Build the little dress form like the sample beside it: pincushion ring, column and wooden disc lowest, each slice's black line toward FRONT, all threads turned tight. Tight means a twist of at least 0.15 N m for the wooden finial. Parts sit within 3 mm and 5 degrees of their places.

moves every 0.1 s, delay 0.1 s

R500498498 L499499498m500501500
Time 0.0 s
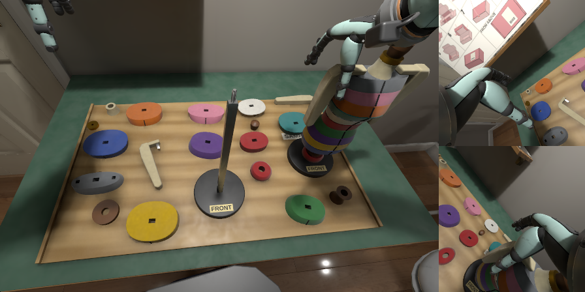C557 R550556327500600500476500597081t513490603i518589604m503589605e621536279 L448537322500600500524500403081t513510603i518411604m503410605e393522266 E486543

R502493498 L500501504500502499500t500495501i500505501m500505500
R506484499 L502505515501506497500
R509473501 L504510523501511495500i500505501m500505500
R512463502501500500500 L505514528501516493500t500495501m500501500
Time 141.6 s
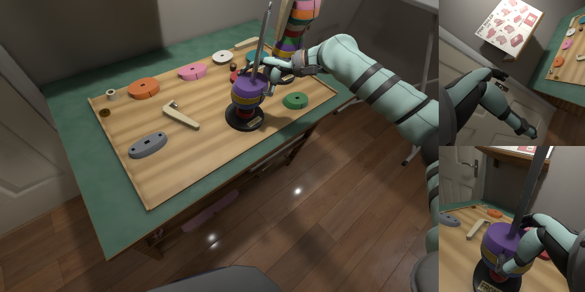C557 R529594365448582478436478573079t516503593i521593602m502596606e606568297 L390513284498598517515518403081t513522597i518400598m503399599e375519197 E486543

Rt499500500i502509494m500518490
Ri502510493m500512493
Rt499501500i501510492m500507496
Ri501511491m500504498
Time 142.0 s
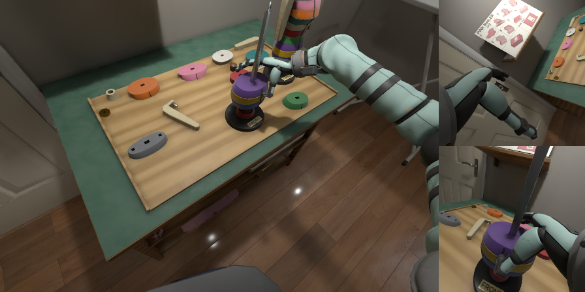C557 R529594365448582478436479574081t516502593i524605594m501617596e606568296 L390513283498598517515518403081t513522597i518400598m503399599e375518197 E486543

hold
hold
R505495498
R511489497
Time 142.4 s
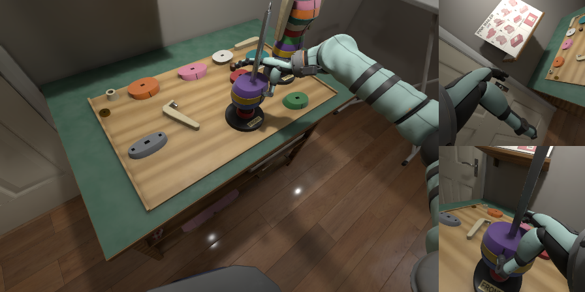C557 R529594365448582478436479574081t515502593i524614587m501620594e606568296 L390513283498598517515518403081t513522597i518400598m503399599e375518197 E486543

R516480501i499501500
R518473505i498500501m501501499
R515475505m502501499
R510482503i498499501
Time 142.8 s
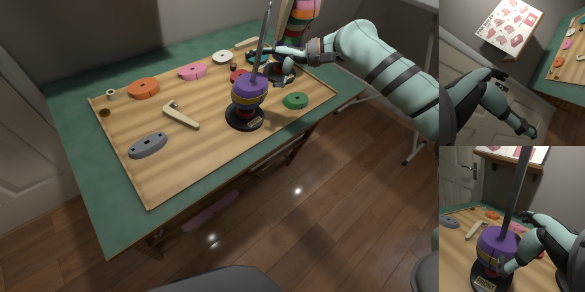C557 R536585366448582478436479574081t515503593i523615587m502621594e609564295 L391513283498598518515518403081t513522597i518400598m503399599e375518197 E486543

R506489501
Ri499500501
hold
R500499499
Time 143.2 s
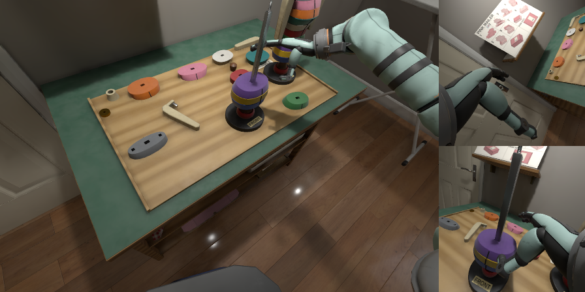C557 R538582367448582478436479574081t515503593i522615588m503621593e609562295 L391513283498598517515518403081t513522597i518400598m503399599e375518197 E486543

R502499500t498504500i494481511m500478511
R510500503i491463512m500436505
R520503507501501499500i493466507m502421474
R531508513504505495500i497479499m502443457
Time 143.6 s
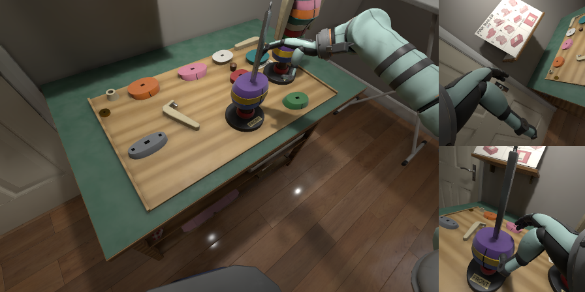C557 R541582368448582478436479574063t513506593i514588600m503576605e609562295 L391513283498598517515518403081t513522597i518400598m503399599e375518197 E486543

R539512517508510492500i499490495
R543517518510514489500t500502500i500497501
R545523518511516487500t500504500i500496502
R544527517511516486500t500501500i500499500
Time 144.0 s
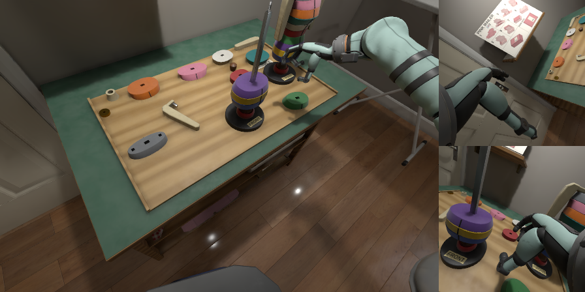C557 R559590376457590496445478581035t513508593i513574598m505537563e613562292 L391513283498598518515518403081t513522597i518400598m503399599e375518197 E486543

R540529514510516485500t500502500i500496498m500500499e509497490
R531529510508514487500t500505499i500493497m500500497e507496492
R522526506506511489500t500507499i501491498e504500495
R513521502504508493500t500496500i500503497m500500501
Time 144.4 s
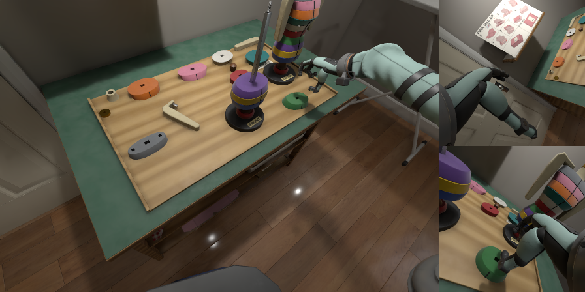C557 R574602382475596514458476588030t513511593i513569597m505537561e617561287 L390514284498598518515518403081t513522597i518400598m503399599e375518197 E486543

R504515500502504497500
R500508499
Rm500500501
hold
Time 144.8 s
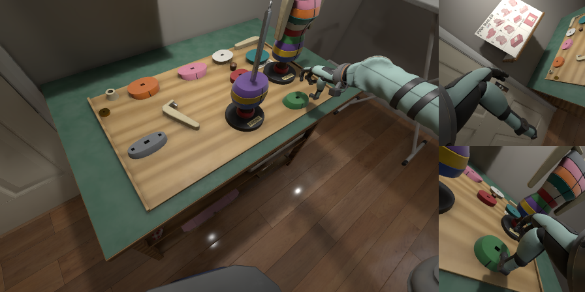C557 R577609383482597519463476590034t513507593i513572594m505537562e618562286 L391513283498598517515518403081t513522597i518400598m503399599e375518197 E486543

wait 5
Ri505493504m500497504
Rm500501508
R500498499i504499504m499504511
Ri501504503m499506511
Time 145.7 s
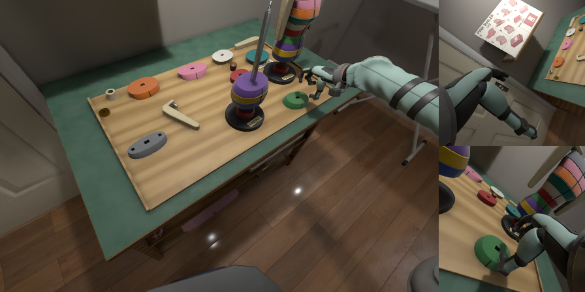C557 R577609383482597519463476590032t513507593i517568597m505535566e618562286 L391513283498598517515518403081t513522597i518400598m503399599e375518197 E486543

Ri501506502m499507511
Ri500506502m500508510
Ri500506502m500510510
Ri500505501m500511509
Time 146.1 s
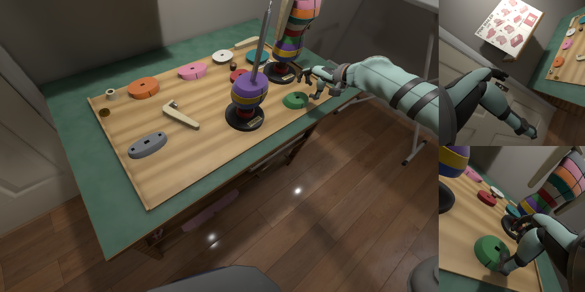C557 R577609383482597519463476590039t513507593i518573600m504543580e618562286 L391513283498598517515518403081t513522597i518400598m503399599e375518197 E486543

Ri500505501m500512508
Ri500505501m500513507
Ri500505501m500514506
Ri500505500m500515505
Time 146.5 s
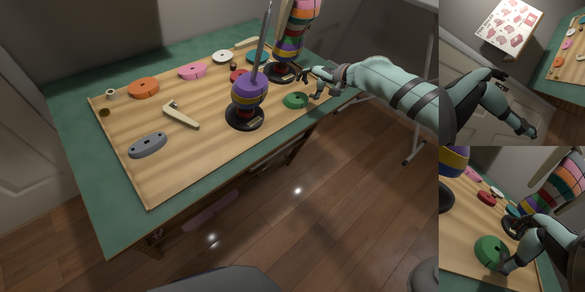C557 R577609383482597519463476590048t513507593i518579602m504556590e618562286 L391513283498598517515518403081t513522597i518400598m503399599e375518197 E486543

Ri500505500m500516503
Ri500505500m500513503
Ri500505500m500510502
Ri500505500m500507503
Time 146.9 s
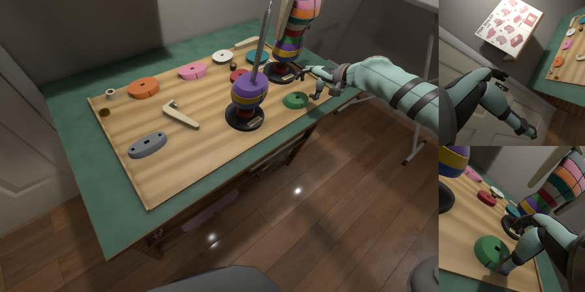C557 R577609383482597519463476590062t513507593i518587602m504577597e618562286 L391513283498598517515518403081t513522597i518400598m503399599e375518197 E486543

Ri501505499m500506502
Ri501506499m500506502
Ri501506498m500506502
Ri500506498m500505502
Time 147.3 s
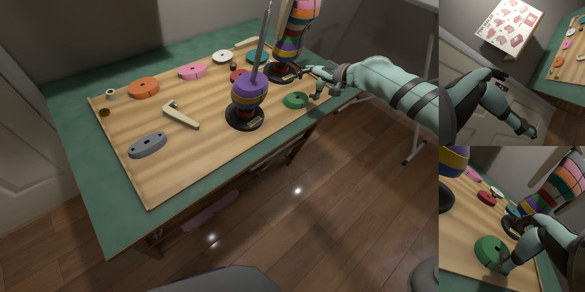C557 R577609383482597519463476590070t513507593i519594602m504585600e618562286 L391513283498598517515518403081t513522597i518400598m503399599e375518197 E486543

Ri500505497m500505501
R500499499i500503498m500506501
R500506499m500506501
R500514499500500499500i500501500m500506500
